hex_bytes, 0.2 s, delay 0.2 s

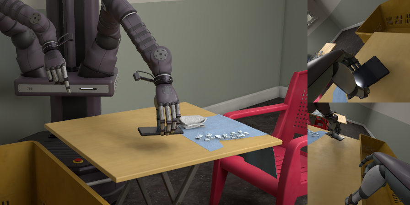R -329 460 1919, 26 96 6, 22 0 -97, 68, tips 15 -15 140, 15 100 141, 7 35 80, -9 32 70, -22 32 63. L 32 547 1687, 0 100 0, -17 0 98, 66, tips 16 -1 140, 20 -83 140, 4 -83 140, -12 -82 136, -27 -79 121. Camera 613, 0 26 97, 100 -1 0

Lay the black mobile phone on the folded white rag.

80080080080080080067880080080080080080080080080080080080080080080068F99F7C08097FF7428C9800800800800800800800800800800800800800800800
